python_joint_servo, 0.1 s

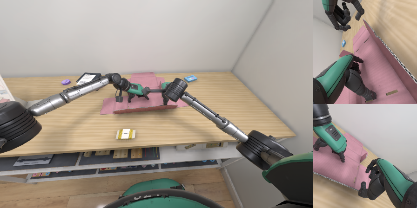R joints 35 32 -42 120 8 -89 55, 506 -118 89, 18 -2 -98, 98 -12 18, 17, tips 17 24 106, 17 70 107, 6 44 74, -10 40 66, -22 39 60. L joints 75 26 -84 69 95 -47 -57, 588 25 13, 24 3 -97, -8 100 1, 71, tips 16 12 122, 15 -106 124, 6 -44 74, -10 -40 66, -21 -39 60. Torso joints 283. Base. Head -8 43. Camera 114 -12 487, 66 -11 -74, -14 -99 1
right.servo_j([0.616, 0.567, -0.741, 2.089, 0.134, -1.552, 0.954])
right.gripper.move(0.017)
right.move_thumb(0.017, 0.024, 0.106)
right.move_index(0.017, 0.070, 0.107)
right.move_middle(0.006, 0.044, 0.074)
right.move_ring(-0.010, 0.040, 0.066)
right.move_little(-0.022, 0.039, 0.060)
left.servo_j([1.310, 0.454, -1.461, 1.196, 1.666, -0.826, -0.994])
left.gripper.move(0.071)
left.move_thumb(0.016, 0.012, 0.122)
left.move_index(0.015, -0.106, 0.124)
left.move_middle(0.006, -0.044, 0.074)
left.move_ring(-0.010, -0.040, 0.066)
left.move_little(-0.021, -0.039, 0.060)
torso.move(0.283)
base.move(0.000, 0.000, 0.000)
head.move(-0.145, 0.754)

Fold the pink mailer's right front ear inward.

right.servo_j([0.616, 0.567, -0.738, 2.082, 0.140, -1.548, 0.951])
right.move_thumb(0.017, 0.025, 0.106)
right.move_little(-0.021, 0.039, 0.059)
left.servo_j([1.302, 0.425, -1.480, 1.150, 1.657, -0.839, -1.010])
left.gripper.move(0.057)
left.move_thumb(0.016, 0.008, 0.122)
left.move_index(0.020, -0.092, 0.128)
head.move(-0.144, 0.753)
